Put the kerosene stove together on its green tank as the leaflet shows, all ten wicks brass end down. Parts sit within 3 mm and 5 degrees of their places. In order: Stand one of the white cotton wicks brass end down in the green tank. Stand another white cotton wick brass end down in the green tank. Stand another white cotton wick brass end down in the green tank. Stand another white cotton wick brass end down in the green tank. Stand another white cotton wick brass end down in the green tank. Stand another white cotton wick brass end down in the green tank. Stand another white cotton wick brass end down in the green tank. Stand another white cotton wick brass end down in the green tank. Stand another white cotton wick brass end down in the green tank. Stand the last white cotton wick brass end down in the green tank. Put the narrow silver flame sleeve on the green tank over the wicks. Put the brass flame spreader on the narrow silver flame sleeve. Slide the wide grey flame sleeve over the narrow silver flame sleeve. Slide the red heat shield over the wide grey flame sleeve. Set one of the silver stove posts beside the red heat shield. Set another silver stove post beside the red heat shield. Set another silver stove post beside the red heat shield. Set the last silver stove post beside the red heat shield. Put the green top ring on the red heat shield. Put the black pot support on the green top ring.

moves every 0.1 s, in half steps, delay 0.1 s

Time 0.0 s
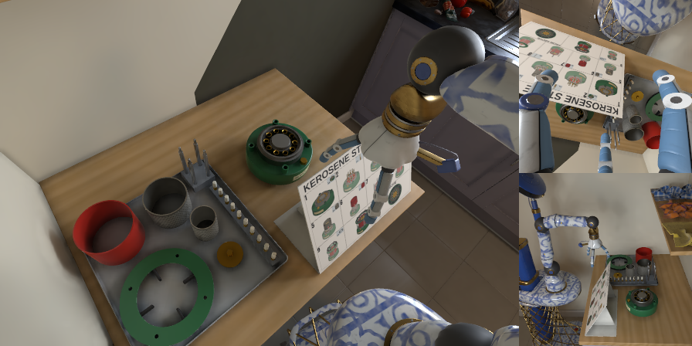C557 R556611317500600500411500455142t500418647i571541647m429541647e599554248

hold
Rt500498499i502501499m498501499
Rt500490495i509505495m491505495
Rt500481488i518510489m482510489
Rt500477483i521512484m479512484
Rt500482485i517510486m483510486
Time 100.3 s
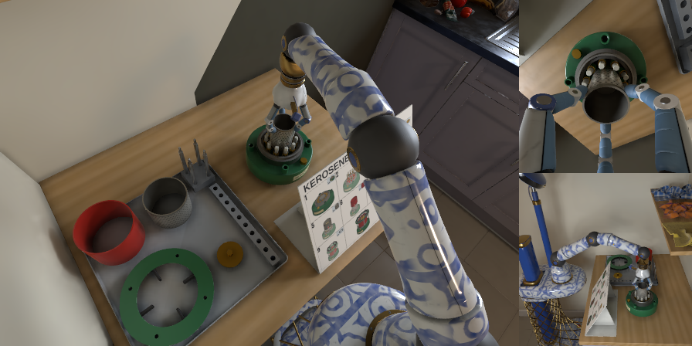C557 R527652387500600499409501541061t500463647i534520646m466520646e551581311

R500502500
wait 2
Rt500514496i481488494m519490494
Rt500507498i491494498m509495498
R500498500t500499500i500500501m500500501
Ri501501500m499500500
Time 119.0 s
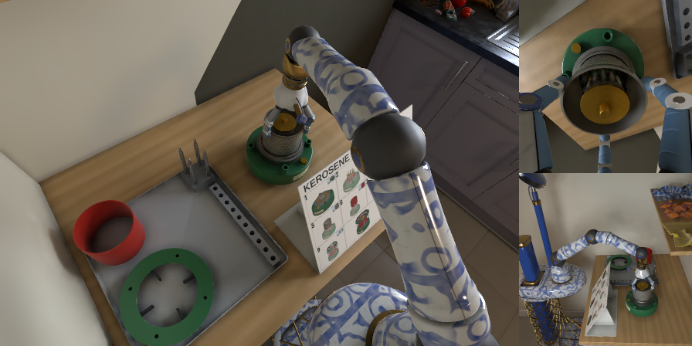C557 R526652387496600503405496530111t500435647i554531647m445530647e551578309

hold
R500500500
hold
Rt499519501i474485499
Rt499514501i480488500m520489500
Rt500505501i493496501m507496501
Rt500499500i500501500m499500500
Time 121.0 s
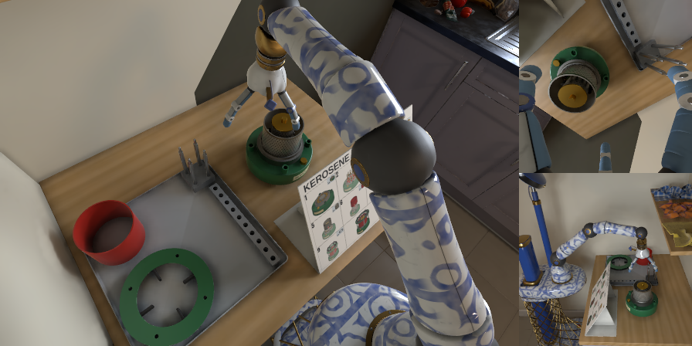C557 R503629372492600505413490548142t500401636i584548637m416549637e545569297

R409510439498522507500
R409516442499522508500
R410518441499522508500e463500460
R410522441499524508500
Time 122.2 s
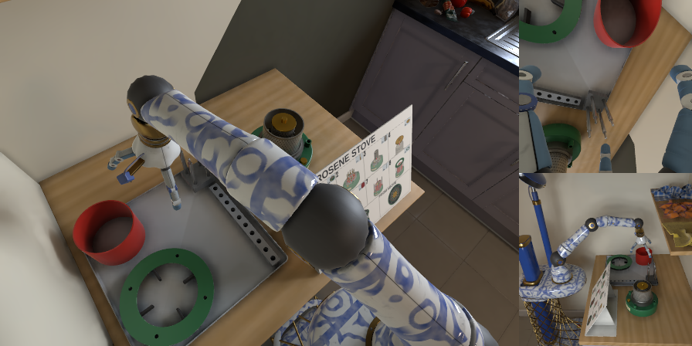C557 R444643333478597509451481585142t500402636i585549636m415549637e521577277

R413530444497518510500
R413532444498518507500
R414534446498516507500
R418538450498514507500
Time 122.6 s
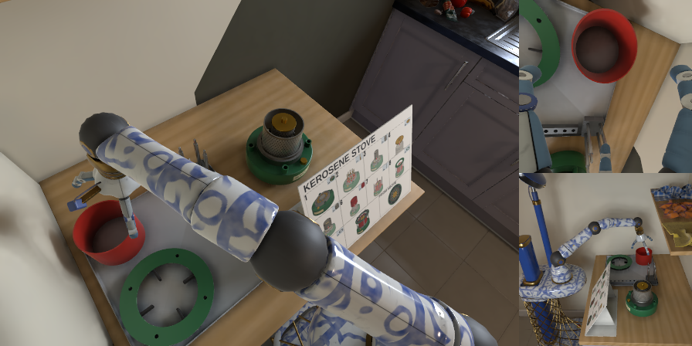C557 R423651319474596511466480592142t500402636i585549636m415549637e512590274

R427542456498510507500
R452542472499506506500
R477536487
R492520496500502503500
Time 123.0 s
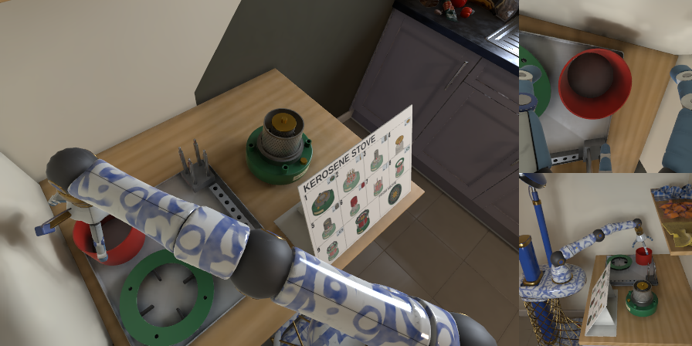C557 R415659313472595512470480593142t500402636i585549636m415549637e507605275

hold
hold
hold
hold
R502520499500498500500
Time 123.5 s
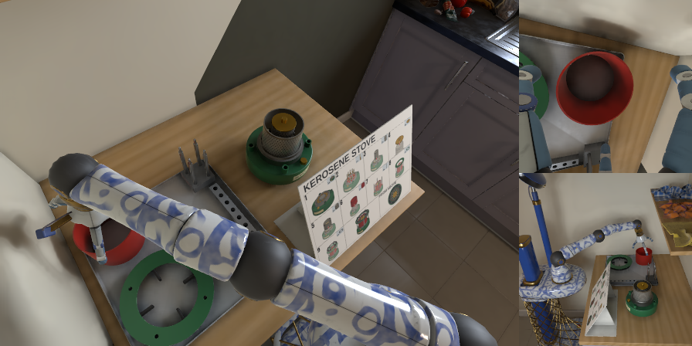C557 R414660313471595512471480594142t500402636i585549636m415549637e507605275

R502542496
R500556497
R500560497t500503502i498499502m503498503
R502556499t500505503i496498503m505497504
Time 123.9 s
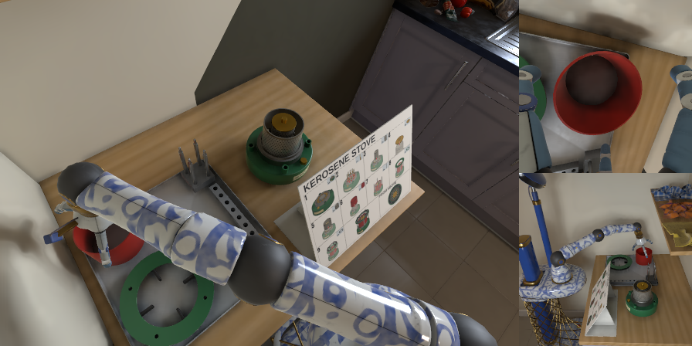C557 R414669313471595511470480593142t500403636i585549636m415549637e506606273

R502544499t500505503i496498503m506497504
R500524500t500503503i495498504m506497504
Rt500502502i496498503m505497503
Rt500503502i496498503m504498503
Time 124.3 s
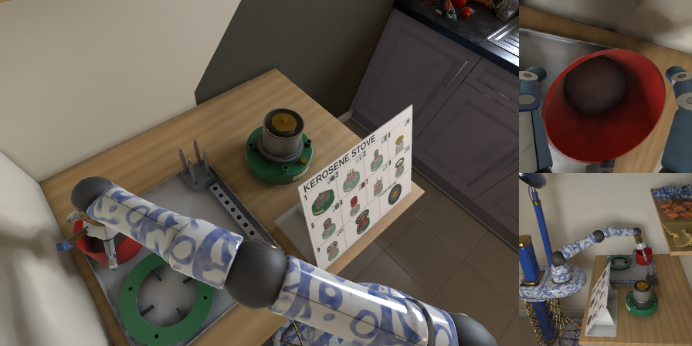C557 R414677313471595511470480593142t500407640i580547640m422545641e506608272

Rt500499499i496497503m503498502
Ri496498503m503498502
Ri496498503m503498503
Ri501500500
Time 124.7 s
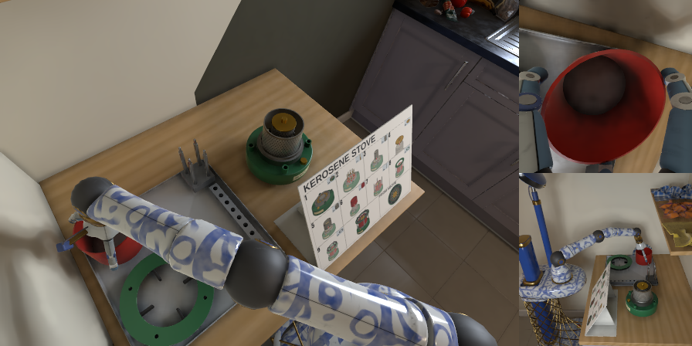C557 R414677313471595511470480593142t500407640i577544643m425543644e506607272

Rt500504502i495497502m503498501
Rt500512505i484491506m514492505
Rt500519508i473485509m525486507
Rt500519506i470483508m527485506
R502488499i469484508
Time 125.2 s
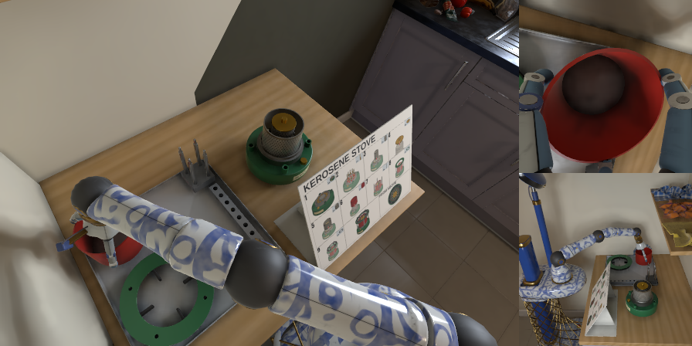C557 R414677313471595511470480593142t500418645i574541645m434537648e506607272

R503468500t500510503i468484507m521490504
R508438507i471486507m521492504
R516414510499500498500m522493504
R529404518
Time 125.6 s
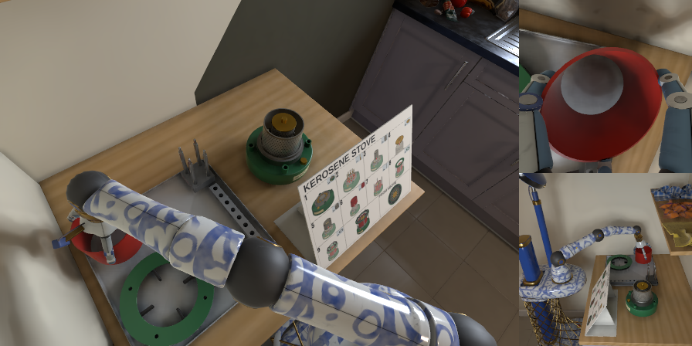C557 R415668314471595511470480593142t500419645i572540645m434535648e507602273

R544406527499500498500m523495504e522436498
R558414535498500497500e528434501
R566424542
R574434549500500497500
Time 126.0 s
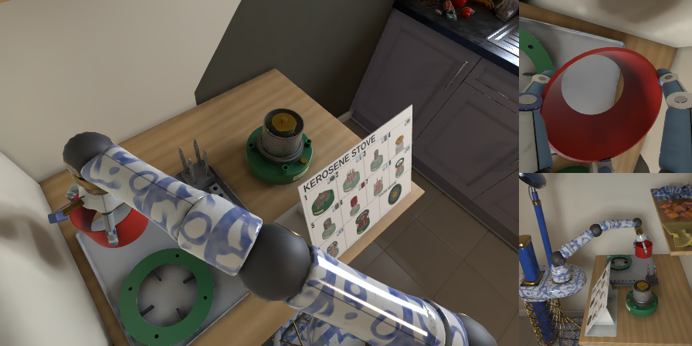C557 R425649320473596510470482594142t500419645i573540645m435536648e514587273

R581442551499500496500
R583450554499500496500t501510503i471487507m523496504
R585458556499500496500
R587464556499500496500t501509503i470487507m524496504
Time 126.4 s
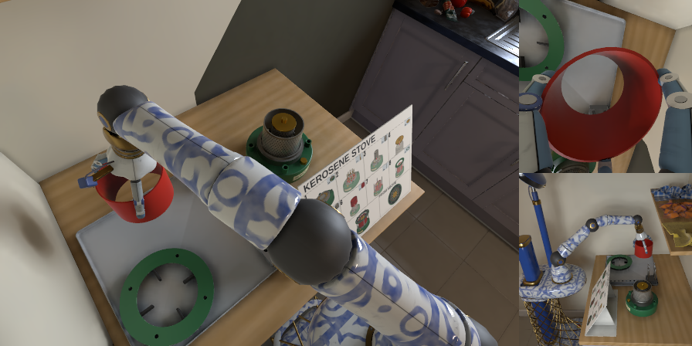C557 R443637332475596509469483594142t500419645i573540645m435536648e523575276

R590468556499500496500
R590472559499500496500t501509503
R590474559499500496500t501509503m524496504
R589476557t501508503i469487507
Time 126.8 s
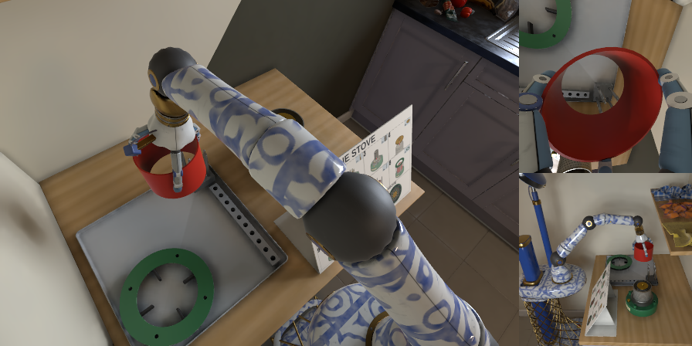C557 R462631345477597509469484594142t500419645i573540645m435536648e532568280

R590478556498502497500t502508502
R591480558499502496500t502508502
R590480559499500496500t502508502m524496504e525496526
R590480559499500496500t502508502
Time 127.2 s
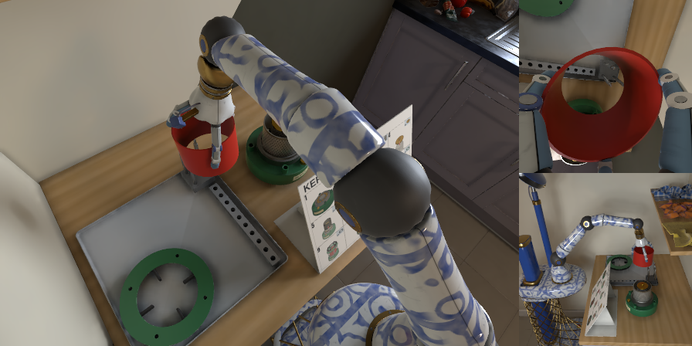C557 R482627358479598508469486594142t500419645i573540645m435536648e539565286

R591480558499500496500t502507502i468488507
R591482558498500497500t502507502
R591482558t502507502m524497504
R591486561500500497500t502507502
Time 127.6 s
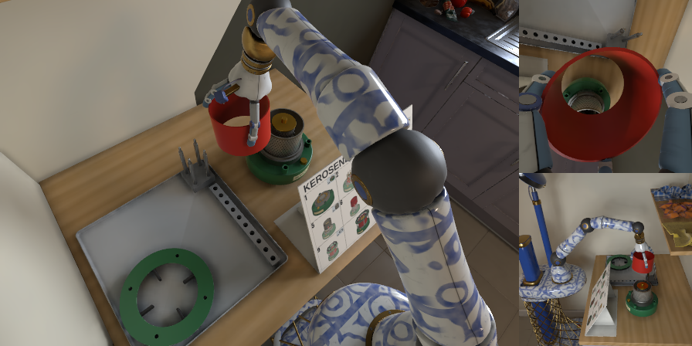C557 R501623371481598506468488594142t500419645i573540645m435537648e546566294

R591486561500500497500t502507502
R587492556t502507502
R583500554500502497500t502506502i467488507
R561512539t502506502
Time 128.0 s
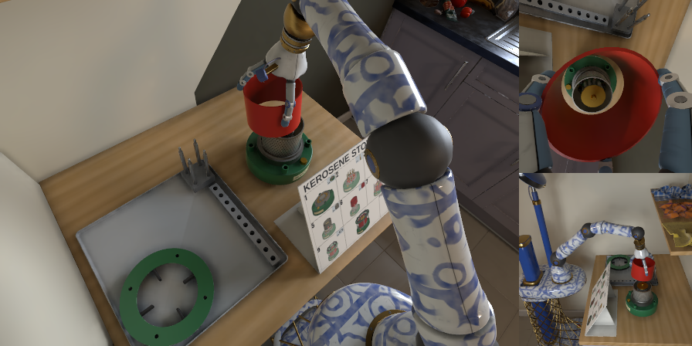C557 R523621385483598506468489594142t500419645i573540645m436537648e554570304

R535520521t503506502
R513516507t503506502
Rt503506502
Rt503506502i467488507
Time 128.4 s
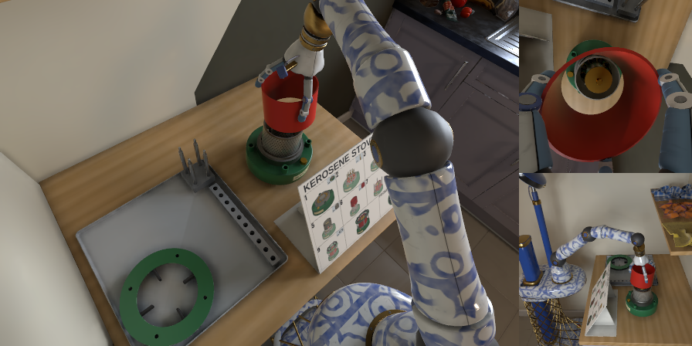C557 R527624388484598506468489594142t500419645i572540645m436537648e555572306

Rt503506502
Rt503506502
Rt503505502i466488507
Rt503505502
Rt503505502
R502500499t503506502
R502514499500500503500t503506502
R499530498502500506500t504505502
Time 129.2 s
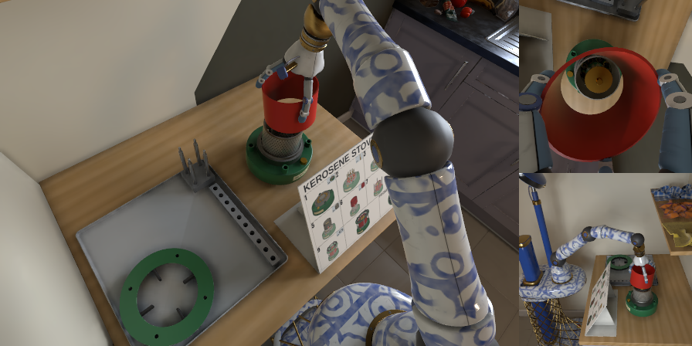C557 R527626388483598506468489594142t500418645i572540646m436537648e555571305

R499548498503500510500t504505502
R502560496504500515500t504505502e502486486
R503564498504500515500t504506502
R503564498504500512500t504506502
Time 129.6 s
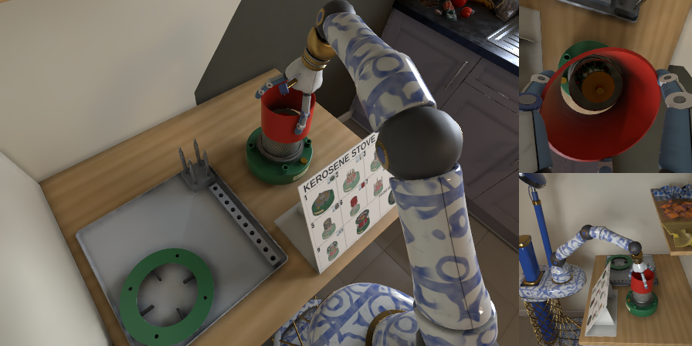C557 R527638388474596509470483594142t500418645i572540646m435537648e556569303

R502564499503500508500t504506502
R502560499t504505502
R502548499t504505502i466489506
R502532499t504505502
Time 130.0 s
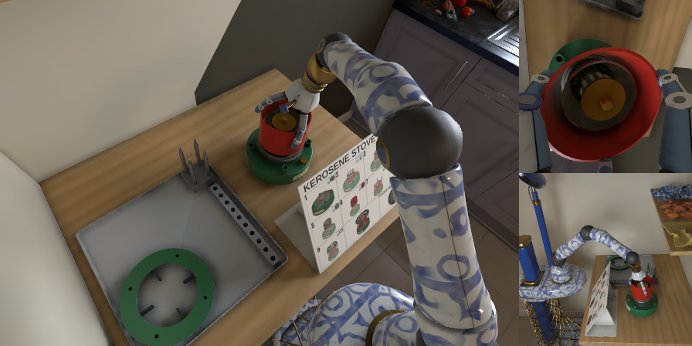C557 R527652388470595510470481593142t500418645i571540646m435537648e556570304

R502520499t504505502
R502512499t504505502
R500510500t504505502
R502510499t504505501
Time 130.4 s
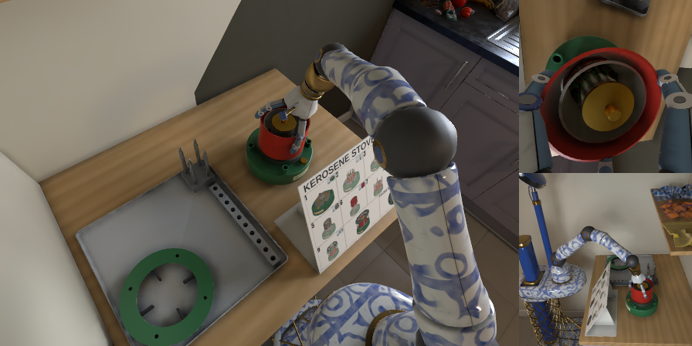C557 R527655388470595510470481593142t500418645i571540646m435538648e556571305

R502506499t504505501
Rt504505501
R502500499t504505502
Rt504505502
Rt503504502i473488507m520496504
Rt501502501i488496504m508499502
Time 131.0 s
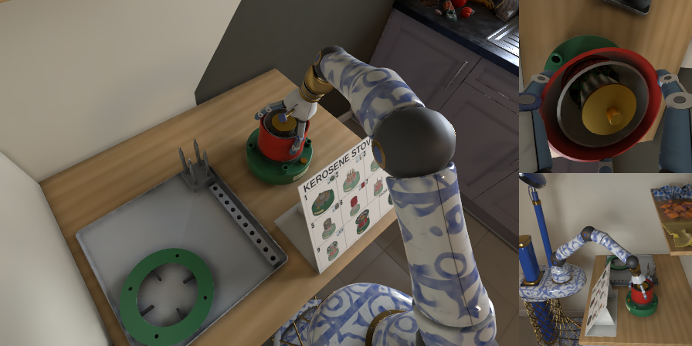C557 R527656388471595510470481593142t500418645i573541645m435538647e556571305

Rt500500499i500500501m499500500
R502498499t500499500i500501500m499501500
R500496500t500498500i500501500m499501500
R500484500t500497500i500501500m499501501
R500466500t500495499i502501499m496502500
R500456500t500491496i506504495m490505495
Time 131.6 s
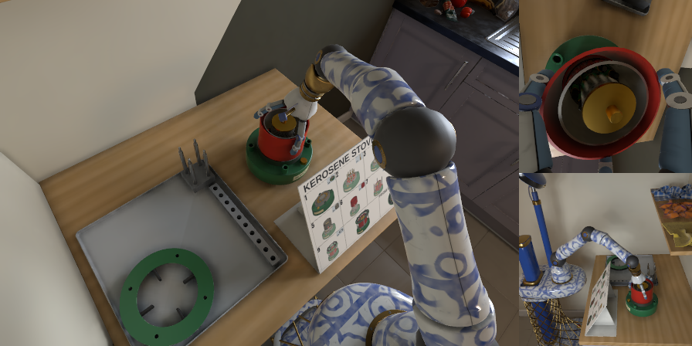C557 R527654388470595510470481594142t500415644i574542645m432540647e556570305

R500456500t500489493i510506492m486508491
R500456500t500492495i507505494
R500458500t500497497
R500472500
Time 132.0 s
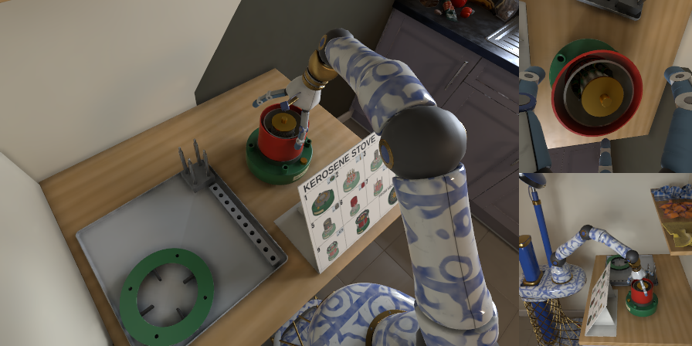C557 R527644388471595510470481594142t500404638i583547638m419547640e557568303

hold
R498498501m499500499
hold
R500498500t500500501i499499501m502498502
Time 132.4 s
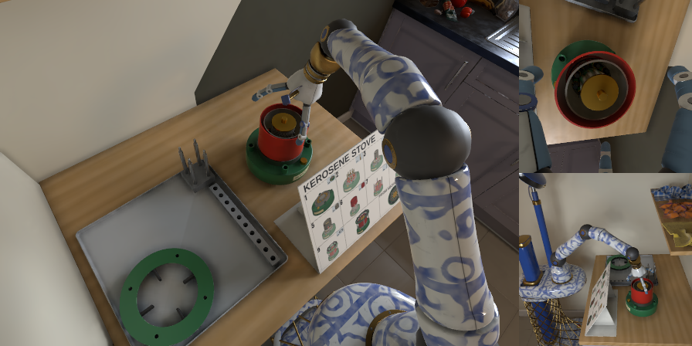C557 R527642388471595510470481594142t500404637i583548638m417548638e557568303

R496488498t500506505i494496505m508496506
R488476494500498497500t500511508i490494508m511494508
R476476489500496497500t500512507i490494507m511494506
R463482486499494496500t500511505i489494505m511493504
